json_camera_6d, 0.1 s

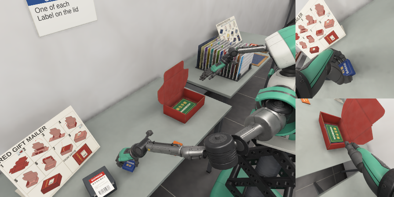R 488 -132 1462, 12 80 58, -99 12 4, 30, tips 55 104 74, 27 143 97, 5 154 102, -18 145 98, -40 123 85. L -93 329 1044, 7 78 62, 91 21 -37, 55, tips 16 -9 125, 21 -79 125, 4 -79 126, -13 -80 121, -28 -75 109. Base. Camera 930, -6 -81 -59
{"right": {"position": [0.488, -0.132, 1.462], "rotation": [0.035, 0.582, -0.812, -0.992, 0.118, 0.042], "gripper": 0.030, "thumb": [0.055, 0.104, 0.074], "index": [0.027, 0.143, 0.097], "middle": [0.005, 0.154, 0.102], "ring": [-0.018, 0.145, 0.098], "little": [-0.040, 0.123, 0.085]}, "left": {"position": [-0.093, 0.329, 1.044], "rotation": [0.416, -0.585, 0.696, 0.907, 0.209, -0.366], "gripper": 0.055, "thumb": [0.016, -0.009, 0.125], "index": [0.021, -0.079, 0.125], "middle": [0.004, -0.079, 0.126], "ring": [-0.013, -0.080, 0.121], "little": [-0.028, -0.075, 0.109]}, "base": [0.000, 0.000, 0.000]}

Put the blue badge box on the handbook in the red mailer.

{"right": {"position": [0.488, -0.132, 1.462], "rotation": [0.034, 0.582, -0.812, -0.992, 0.118, 0.042], "gripper": 0.029, "thumb": [0.055, 0.104, 0.074], "index": [0.027, 0.143, 0.097], "middle": [0.005, 0.153, 0.102], "ring": [-0.018, 0.145, 0.098], "little": [-0.040, 0.122, 0.085]}, "left": {"position": [-0.078, 0.313, 1.056], "rotation": [0.416, -0.586, 0.696, 0.907, 0.209, -0.366], "gripper": 0.040, "thumb": [0.016, -0.025, 0.123], "index": [0.021, -0.071, 0.125], "middle": [0.004, -0.075, 0.125], "ring": [-0.013, -0.079, 0.121], "little": [-0.028, -0.075, 0.109]}, "base": [0.000, 0.000, 0.000]}
